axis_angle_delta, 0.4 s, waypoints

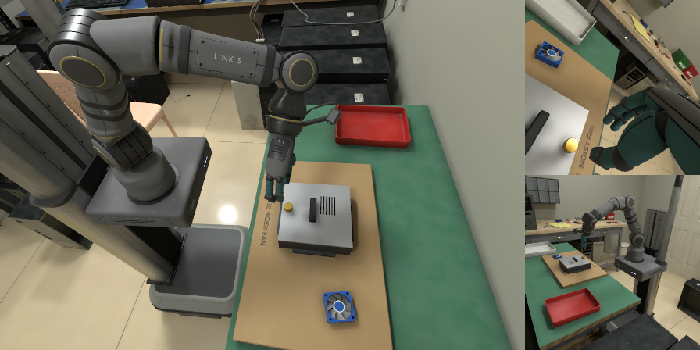R 438 -100 143, 0 0 -100, -35 -94 0, 31, tips 13 17 104, 20 61 106, 5 62 105. Base. Camera 474 -395 574, -15 60 -79, 99 10 -11

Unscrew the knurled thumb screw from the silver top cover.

position: 0.9 -0.1 -5.0; rotation: -0.01 0.00 -1.00 47.4; gripper: 3.2; thumb: 0.0 0.0 0.0; index: 0.0 -0.1 -0.1; middle: 0.0 0.0 0.0
base: 0.0 0.0 0.0
